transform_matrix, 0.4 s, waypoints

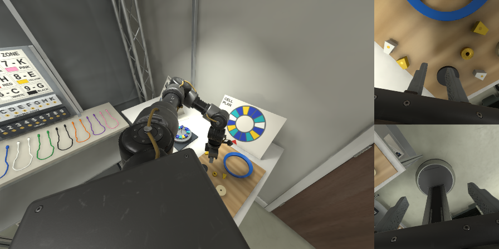R 304 -88 332, 0 0 -100, 0 -100 0, 110. L 384 418 77, 0 0 -100, -55 -83 0, 34. Base. Head 67 41. Camera 83 78 721, 29 69 -66, 92 -39 0
right matrix: 1.000 -0.002 0.000 0.304 -0.002 -1.000 0.000 -0.088 0.000 0.000 -1.000 0.332; gripper: 0.110
left matrix: 0.835 -0.551 0.003 0.384 -0.551 -0.835 -0.001 0.418 0.003 0.000 -1.000 0.077; gripper: 0.034
base: 0.000 0.000 0.000
head: 1.170 0.718

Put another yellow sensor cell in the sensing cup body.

right matrix: 1.000 -0.001 0.001 0.304 -0.001 -1.000 0.000 -0.088 0.001 0.000 -1.000 0.332
left matrix: 0.692 -0.722 0.003 0.416 -0.722 -0.692 0.001 0.322 0.001 -0.003 -1.000 0.066
